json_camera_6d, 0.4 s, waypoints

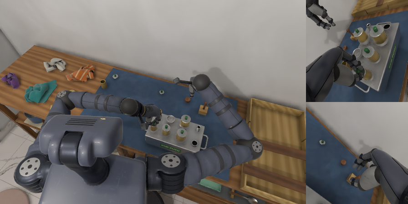R 204 -49 976, 1 59 81, 17 -80 58, 25, tips 14 27 124, 24 67 125, 7 66 125, -10 41 66, -22 39 59. L 3 105 938, 2 59 80, -88 39 -27, 6, tips 15 -35 124, 24 -54 125, 6 -58 125, -10 -43 56, -22 -42 51. Base. Camera 1029, -1 -59 -81
{"right": {"position": [0.204, -0.049, 0.976], "rotation": [-0.985, -0.129, 0.112, 0.170, -0.798, 0.578], "gripper": 0.025, "thumb": [0.014, 0.027, 0.124], "index": [0.024, 0.067, 0.125], "middle": [0.007, 0.066, 0.125], "ring": [-0.010, 0.041, 0.066], "little": [-0.022, 0.039, 0.059]}, "left": {"position": [0.003, 0.105, 0.938], "rotation": [0.473, 0.704, -0.529, -0.881, 0.389, -0.270], "gripper": 0.006, "thumb": [0.015, -0.035, 0.124], "index": [0.024, -0.054, 0.125], "middle": [0.006, -0.058, 0.125], "ring": [-0.010, -0.043, 0.056], "little": [-0.022, -0.042, 0.051]}, "base": [0.000, 0.000, 0.000]}

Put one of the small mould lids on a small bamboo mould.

{"right": {"position": [0.204, -0.049, 0.976], "rotation": [-0.985, -0.129, 0.112, 0.170, -0.798, 0.578], "gripper": 0.025, "thumb": [0.015, 0.027, 0.125], "index": [0.024, 0.067, 0.125], "middle": [0.007, 0.067, 0.125], "ring": [-0.010, 0.041, 0.066], "little": [-0.022, 0.039, 0.058]}, "left": {"position": [0.003, 0.096, 0.927], "rotation": [0.473, 0.708, -0.524, -0.881, 0.386, -0.275], "gripper": 0.022, "thumb": [0.015, -0.026, 0.124], "index": [0.024, -0.066, 0.125], "middle": [0.006, -0.067, 0.126], "ring": [-0.010, -0.042, 0.058], "little": [-0.022, -0.041, 0.052]}, "base": [0.000, 0.000, 0.000]}
